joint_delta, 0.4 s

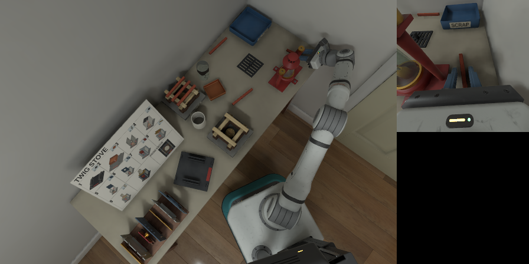R joints 49 51 67 61 66 72, 660 -429 21, 71 40 -58, 49 -87 0, 27. Torso joints 302. Camera 142 218 1340, 28 -4 -96, -42 -90 -9

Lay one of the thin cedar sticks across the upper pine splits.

R498502500502496499480
